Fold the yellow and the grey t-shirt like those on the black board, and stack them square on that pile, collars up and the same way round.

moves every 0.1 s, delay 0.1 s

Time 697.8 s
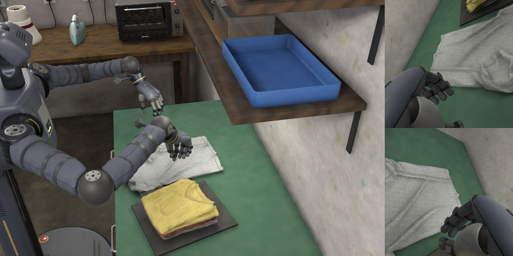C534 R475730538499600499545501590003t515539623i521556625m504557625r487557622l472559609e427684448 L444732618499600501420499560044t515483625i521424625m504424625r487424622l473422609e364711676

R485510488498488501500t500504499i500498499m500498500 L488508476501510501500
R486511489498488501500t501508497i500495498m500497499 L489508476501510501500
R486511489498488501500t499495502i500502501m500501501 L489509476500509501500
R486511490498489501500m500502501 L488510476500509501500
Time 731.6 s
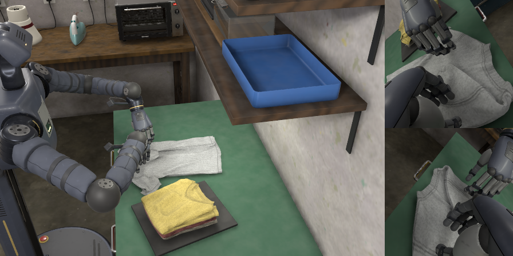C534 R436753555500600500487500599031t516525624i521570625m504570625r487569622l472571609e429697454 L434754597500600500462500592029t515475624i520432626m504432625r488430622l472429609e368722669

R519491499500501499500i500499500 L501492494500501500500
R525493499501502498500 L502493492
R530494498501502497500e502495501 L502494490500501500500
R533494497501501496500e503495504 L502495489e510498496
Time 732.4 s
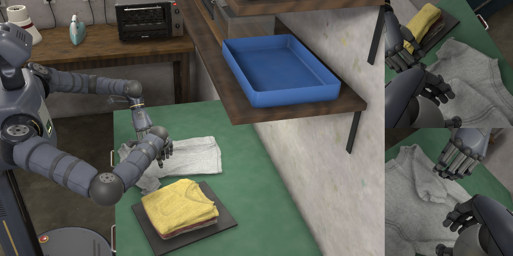C534 R461747554508600502491498600029t516525624i521569626m504569625r487569622l472571609e431694457 L436748589500600500465500594029t515475624i521431626m504431625r488430622l472429609e375721666

R530500502501502496500 L503500485
R531500502501502496500 L503500483500501500500
R532501503501502496500 L504500481
R533502504501502496500e507501516 L505500479500501500500
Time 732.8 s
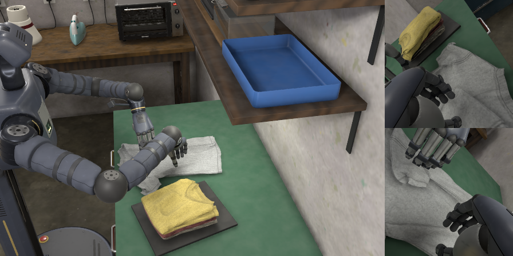C534 R476747556513599504494497600029t516525624i521569626m504569625r487569622l472571609e433695462 L437748581500600500466500594029t515475624i521431626m504431625r488430622l472429609e380722661

R533502505501502496500e507500517 L505500477
R534502505501502496500e507502519 L505500475
R533502504501502496500e506504519 L505501474500501500500
R531502504501502496500e506502519 L505501472
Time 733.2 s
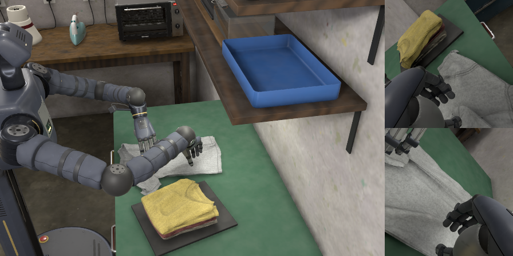C534 R491748558519598505497496600029t516525624i521569626m504569625r487569622l472571609e436696469 L440748571500600500467500594029t515475624i521431626m504431625r488430622l472429609e386723654

R529503504501501496500 L506500472
R528503504500501496500 L506500472
R524504503500501497500 L506501472
R520504502501501497500 L506501472499501499500
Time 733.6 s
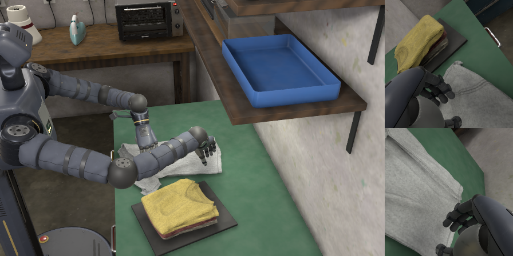C534 R504749560524597505498495600029t516525624i521569626m504569625r487569622l472571609e438697479 L443749559499600500468499595029t515475624i521431626m504431625r488430622l472429609e393724645

R516504501 L506502472
R512504501500501499500 L506502473500500500500
R509505501 L506503474
R508507501 L506506474
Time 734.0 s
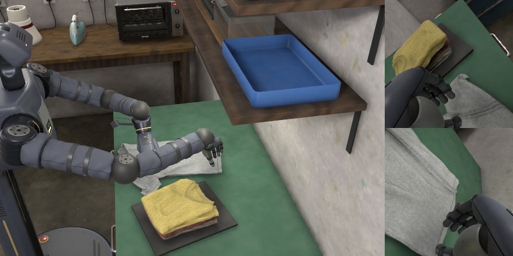C534 R510752560526596505499495600029t516525624i521569626m504569625r487569622l472571609e439699485 L446749547500600500468500595029t515475624i521431626m504431625r488430622l472429609e399724635

R506508500 L506507475
R504508500 L506507478
R502506500 L505506482
R501504500 L503504487
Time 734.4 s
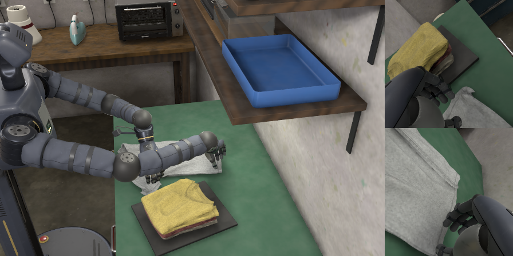C534 R513755560526596505499495600029t516525624i521569626m504569625r487569622l472571609e439700490 L449753536500600500468500595029t515475624i521431626m504431625r488430622l472429609e402725625

L501502493
R500501500
hold
hold
